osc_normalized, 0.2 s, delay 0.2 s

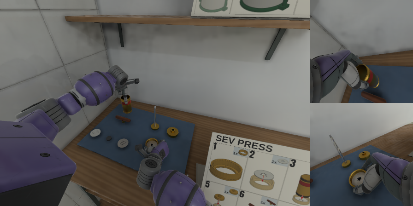R 430 261 28, 35 67 -65, 88 -47 0, 39, tips 15 9 124, 15 82 125, 6 45 63, -10 43 56. L 538 525 146, 0 0 -100, -68 -74 -1, 48, tips 15 -14 125, 24 -77 125, 6 -77 126, -10 -41 58. Base. Camera 109 47 572, 68 43 -59, 54 -84 0

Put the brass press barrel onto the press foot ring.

[0.000, 0.000, 0.000, 0.000, 0.000, 0.000, 0.50, 0.000, 0.000, 0.000, 0.000, 0.000, 0.000, 0.000, 0.000, 0.000, 0.000, 0.000, 0.000, -0.115, -0.282, 0.018, 0.000, 0.001, 0.273, 0.31, 0.000, 0.000, 0.000, 0.000, 0.000, 0.000, 0.000, 0.000, 0.000, 0.000, 0.000, 0.000, 0.000, 0.000, 0.000]
